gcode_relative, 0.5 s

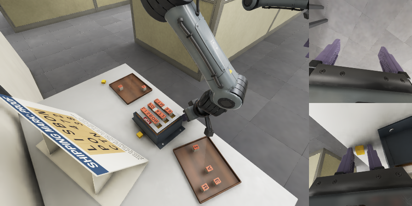R 177 -494 19, -37 27 -89, -58 -81 0, 34. L 532 -58 217, 0 0 -100, 0 100 0, 94. Camera 257 -915 561, -34 57 -74, 87 50 -2

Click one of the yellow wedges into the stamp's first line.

T1 G91 G1 X0.0 Y0.0 Z0.0 A0.0 B0.0 C0.0 S0.0
